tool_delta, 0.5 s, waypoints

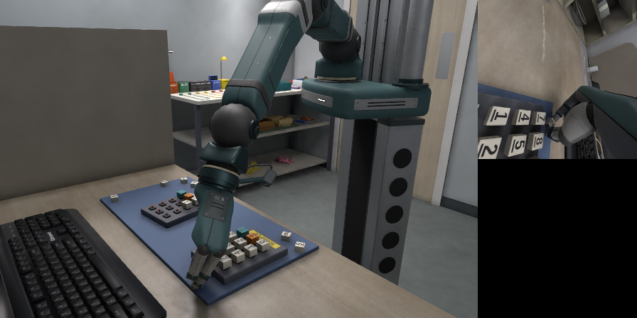R -64 338 474, -33 93 14, -2 14 -99, 5, tips 15 32 124, 15 61 126, 6 44 74. Camera 365, 0 30 95, 100 0 0

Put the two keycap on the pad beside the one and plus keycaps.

R497499491500500500496t500502499i500498499m500500497
